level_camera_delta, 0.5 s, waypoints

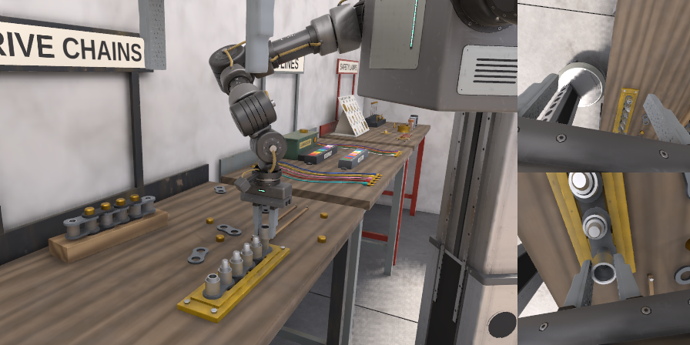R 26 372 884, 0 100 0, -89 0 46, 26. L -52 -8 377, 0 100 0, -83 0 56, 110. Base. Camera 440, 1 25 97, 100 -3 0

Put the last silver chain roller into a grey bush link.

R500512501500500500474 L500500500 B500500500
